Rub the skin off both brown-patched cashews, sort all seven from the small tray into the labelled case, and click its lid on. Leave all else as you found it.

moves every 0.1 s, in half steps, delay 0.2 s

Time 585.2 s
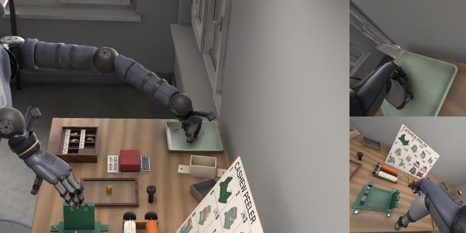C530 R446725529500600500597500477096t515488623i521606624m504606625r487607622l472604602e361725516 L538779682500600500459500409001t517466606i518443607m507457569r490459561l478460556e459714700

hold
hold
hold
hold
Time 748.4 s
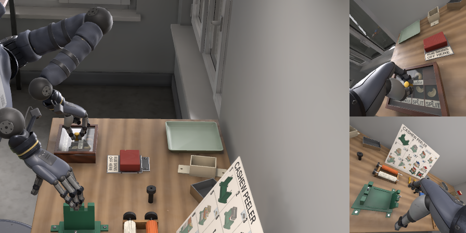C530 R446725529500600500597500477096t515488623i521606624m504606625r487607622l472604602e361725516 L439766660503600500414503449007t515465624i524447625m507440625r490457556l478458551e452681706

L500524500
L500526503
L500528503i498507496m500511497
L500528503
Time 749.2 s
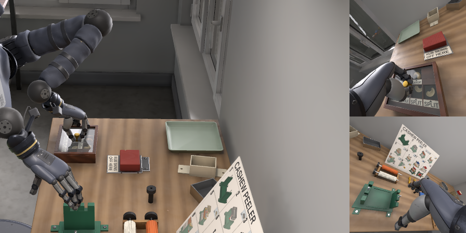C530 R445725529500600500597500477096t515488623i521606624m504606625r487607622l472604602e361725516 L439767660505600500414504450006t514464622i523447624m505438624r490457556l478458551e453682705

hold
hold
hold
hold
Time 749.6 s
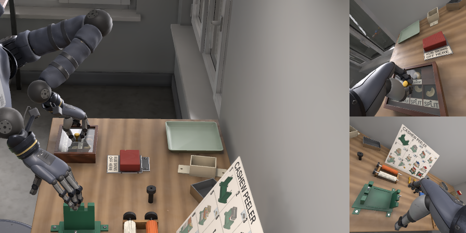C530 R445725529500600500597500477096t515488623i521606624m504606625r487607622l472604602e361725516 L439767660505600500414504450006t514463622i523447624m505438624r490457556l478458551e453682705

hold
hold
hold
hold
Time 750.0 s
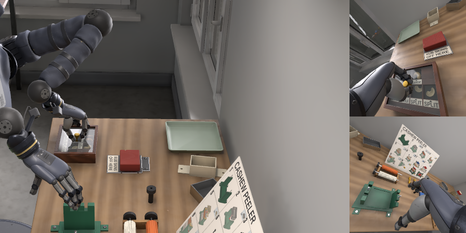C530 R445725529500600500597500477096t515488623i521606624m504606625r487607622l472604602e361725516 L439767660505600500414504450006t514463622i523447624m505438624r490457556l478458551e453682705

hold
hold
hold
hold
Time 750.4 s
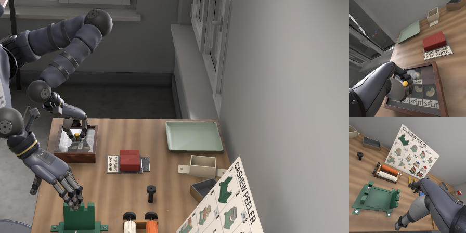C530 R445725529500600500597500477096t515488623i521606624m504606625r487607622l472604602e361725516 L439767660505600500414504450006t514463622i523447624m505438624r490457556l478458551e453682705

hold
L502514504
L502504504
L502496504
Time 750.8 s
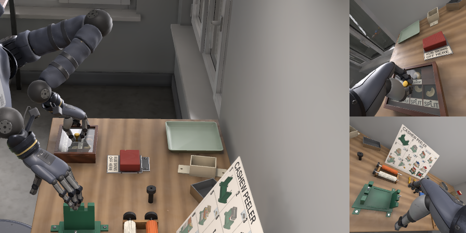C530 R445725529500600500597500477096t515488623i521606624m504606625r487607622l472604602e361725516 L439767660505600500414504450006t514463622i523447624m505438624r490457556l478458551e453682705

L500488503
L500484503
L500482500
hold
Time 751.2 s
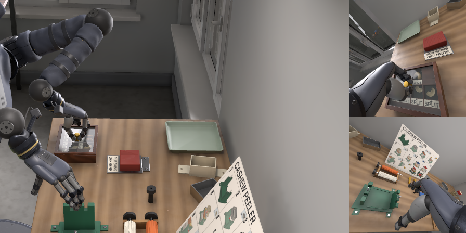C530 R446725529500600500597500477096t515488623i521606624m504606625r487607622l472604602e361725516 L439766660503600500414503449006t514464623i523447624m505438625r490457556l478458551e452682706

hold
hold
hold
L499496502
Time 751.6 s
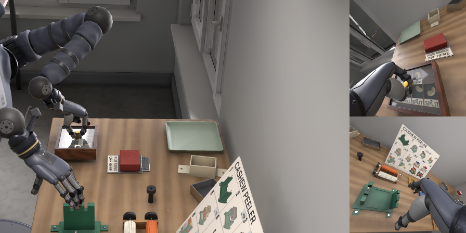C530 R446725529500600500597500477096t515488623i521606624m504606625r487607622l472604602e361725516 L439764660503600500414503449006t514464623i523447624m505438626r490457556l478458551e452680707

hold
hold
hold
hold
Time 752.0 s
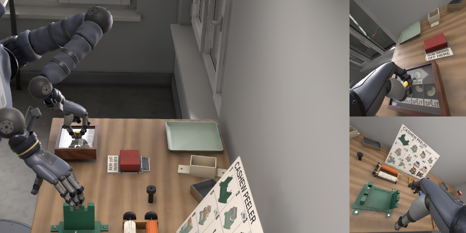C530 R446725529500600500597500477096t515488623i521606624m504606625r487607622l472604602e361725516 L439764660503600500414503449006t514464623i523447624m505438626r490457556l478458551e452680707

hold
hold
Lt503482494i499507498m500513494
hold
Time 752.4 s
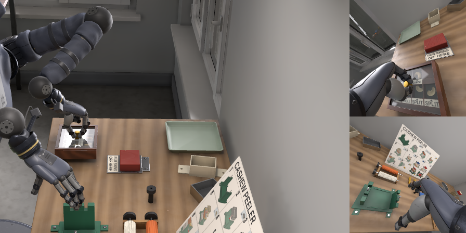C530 R446725529500600500597500477096t515488623i521606624m504606625r487607622l472604602e361725516 L439764660503600500414503449006t514464623i523447624m505438626r490457556l478458551e452680707

hold
hold
Lt501481493i498508497m500514494
hold
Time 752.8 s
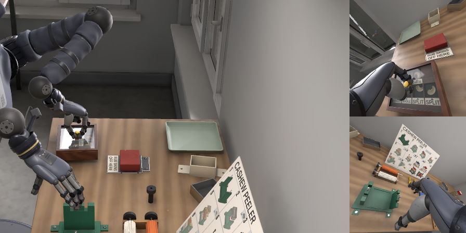C530 R446725529500600500597500477096t515488623i521606624m504606625r487607622l472604602e361725516 L439764660503600500414503449006t516464624i524447625m505438626r490457556l478458551e452680707

hold
hold
hold
hold
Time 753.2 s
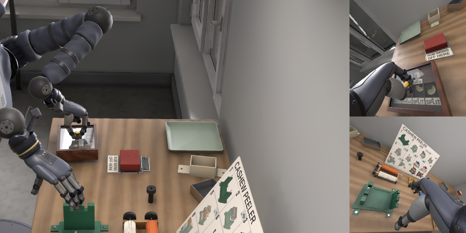C530 R446725529500600500597500477096t515488623i521606624m504606625r487607622l472604602e361725516 L439764660503600500414503449006t516464624i524447625m505439626r490457556l478458551e452680707

hold
hold
L500502500
L500506500e498498493
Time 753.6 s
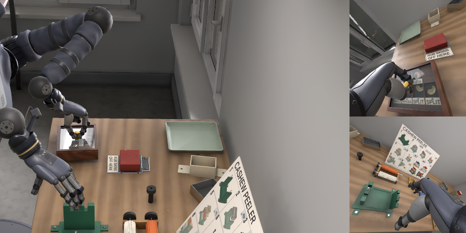C530 R446725529500600500597500477096t515488623i521606624m504606625r487607622l472604602e361725516 L439764660503600500414503449006t516464624i524447625m505439626r490457556l478458551e452680707

L500508500
L498506499
L497504500t500481493
hold
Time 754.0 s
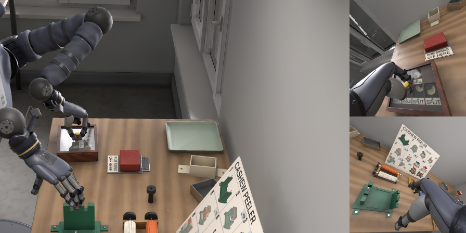C530 R446725529500600500597500477096t515488623i521606624m504606625r487607622l472604602e361725516 L439766660503600500414503449006t516464624i524447625m505439626r490457556l478458551e452681706

hold
hold
hold
Lt499488496i499505498m500509496
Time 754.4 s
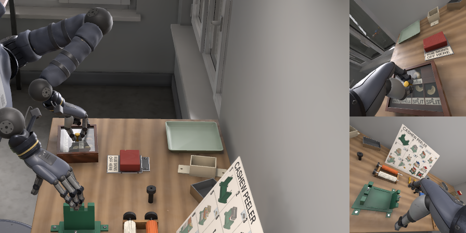C530 R446725529500600500597500477096t515488623i521606624m504606625r487607622l472604602e361725516 L439766660504600500414503449006t516464624i524447625m505439626r490457556l478458551e452681706

Lt500498500i500501500m500502500
Lt500501500i500499500m500499500
Lt500502500i500497500m500498500
Lt500503500i500497500m500497500
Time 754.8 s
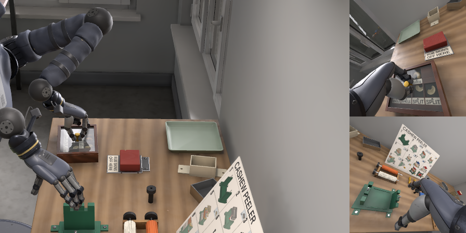C530 R446725529500600500597500477096t515488623i521606624m504606625r487607622l472604602e361725516 L439766660504600500414503449007t516464624i524447625m505438626r490457556l478458551e452681706

Lt500506500i500492500m500494500r500501501l500501501
Lt500511500i501484500m500488499r500501504l500500503
Lt499509500i499483499m501493499l500501504
Li499491500m501499500r500501507l501502506
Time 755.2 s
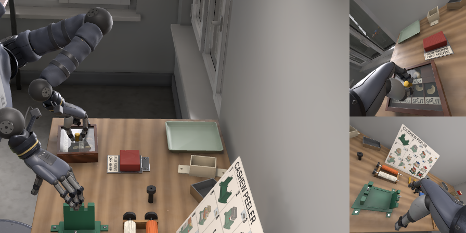C530 R446725529500600500597500477096t515488623i521606624m504606625r487607622l472604602e361725516 L439766660503600500414503449015t516468624i524442625m505434626r490458556l478458551e452681706

Li499499500m501502500l501502504
L500492500t500501500r500501505l501500502
L500472500r500500502l501500502
L497448497r500500501
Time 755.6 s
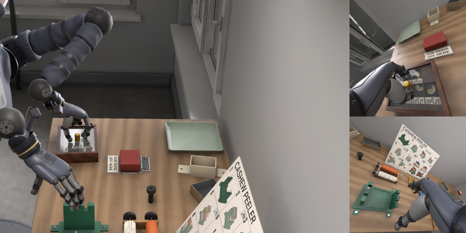C530 R446725529500600500597500477096t515488623i521606624m504606625r487607622l472604602e361725516 L439766660503600500414503449034t515477624i524427625m506428625r490459564l478460557e452681706

L487424494e467442517
L475410486l500501501e448416505
L463410479e431402494
L460422476e435420489
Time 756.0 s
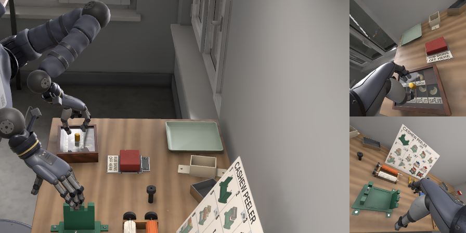C530 R446725529500600500597500477096t515488623i521606624m504606625r487607622l472604602e361725516 L437754659503600500414503449034t515477624i524429625m506428625r490460566l479460559e445669709

L469442481
L481464489
L493486496
hold
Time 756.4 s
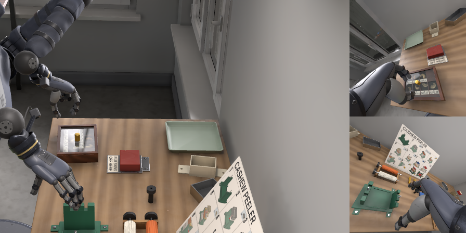C530 R446725529500600500597500477096t515488623i521606624m504606625r487607622l472604602e361725516 L430740655504600500414503449034t515477624i524429625m506428625r490460566l478461560e436658707

hold
hold
hold
hold
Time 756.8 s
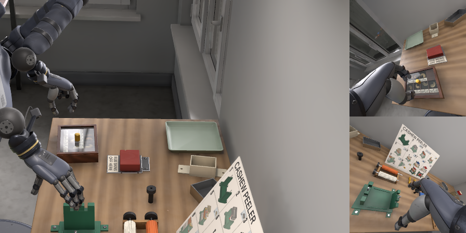C530 R446725529500600500597500477096t515488623i521606624m504606625r487607622l472604602e361725516 L429738655503600500414503449034t515477624i524429625m506428625r490460566l478461560e435657707

hold
hold
hold
hold
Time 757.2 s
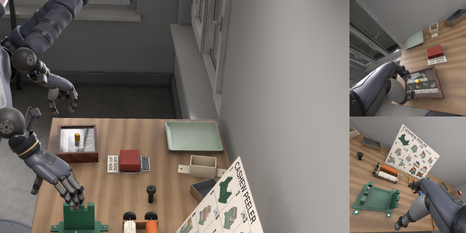C530 R446725529500600500597500477096t515488623i521606624m504606625r487607622l472604602e361725516 L429738655503600500414503449034t515477624i524429625m506428625r490460566l478461560e435657707

hold
hold
hold
hold
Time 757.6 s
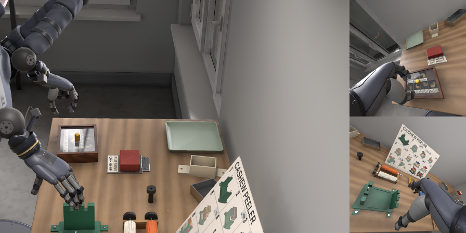C530 R446725529500600500597500477096t515488623i521606624m504606625r487607622l472604602e361725516 L429738655503600500414503449034t515477624i524429625m506428625r490460566l478461560e435657707

hold
hold
hold
hold
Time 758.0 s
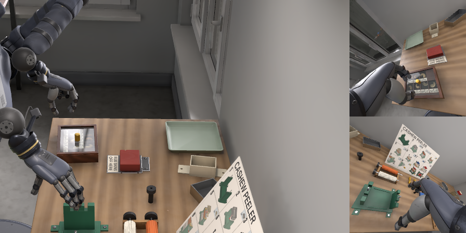C530 R446725529500600500597500477096t515488623i521606624m504606625r487607622l472604602e361725516 L429738655503600500414503449034t515477624i524429625m506428625r490460566l478461560e435657707

hold
hold
hold
hold
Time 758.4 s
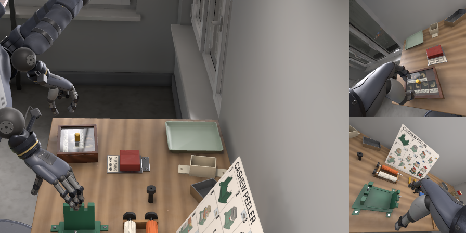C530 R446725529500600500597500477096t515488623i521606624m504606625r487607622l472604602e361725516 L429738655503600500414503449034t515477624i524429625m506428625r490460566l478461560e435657707

hold
hold
hold
hold
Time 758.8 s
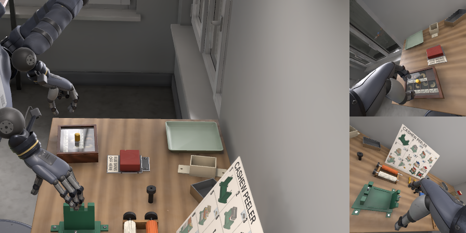C530 R446725529500600500597500477096t515488623i521606624m504606625r487607622l472604602e361725516 L429738655503600500414503449034t515477624i524429625m506428625r490460566l478461560e435657707

hold
hold
hold
hold
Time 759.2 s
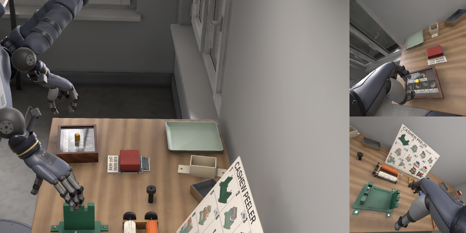C530 R446725529500600500597500477096t515488623i521606624m504606625r487607622l472604602e361725516 L429738655503600500414503449034t515477624i524429625m506428625r490460566l478461560e435657707

hold
hold
hold
hold
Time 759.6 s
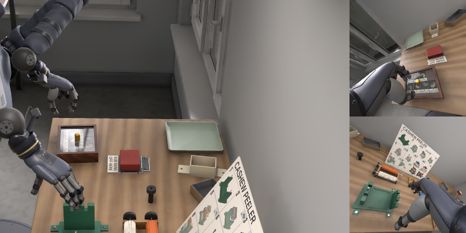C530 R446725529500600500597500477096t515488623i521606624m504606625r487607622l472604602e361725516 L429738655503600500414503449034t515477624i524429625m506428625r490460566l478461560e435657707

hold
hold
hold
hold
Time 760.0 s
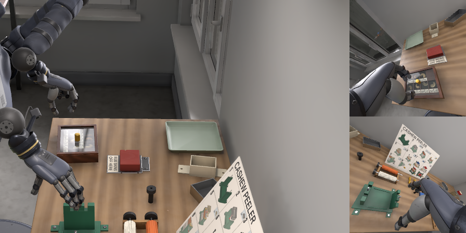C530 R446725529500600500597500477096t515488623i521606624m504606625r487607622l472604602e361725516 L429738655503600500414503449034t515477624i524429625m506428625r490460566l478461560e435657707

hold
hold
hold
hold
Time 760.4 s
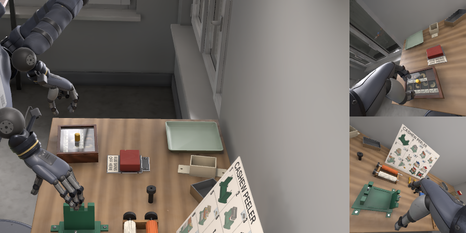C530 R446725529500600500597500477096t515488623i521606624m504606625r487607622l472604602e361725516 L429738655503600500414503449034t515477624i524429625m506428625r490460566l478461560e435657707

hold
hold
hold
hold
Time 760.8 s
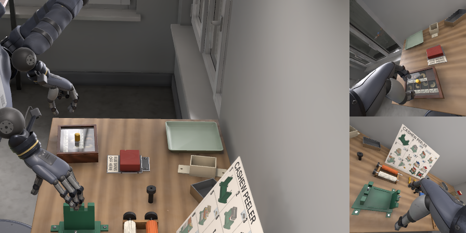C530 R446725529500600500597500477096t515488623i521606624m504606625r487607622l472604602e361725516 L429738655503600500414503449034t515477624i524429625m506428625r490460566l478461560e435657707

hold
hold
hold
hold
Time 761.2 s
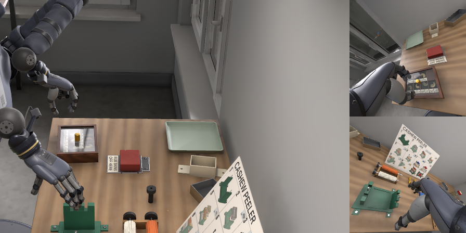C530 R446725529500600500597500477096t515488623i521606624m504606625r487607622l472604602e361725516 L429738655503600500414503449034t515477624i524429625m506428625r490460566l478461560e435657707

hold
hold
hold
hold
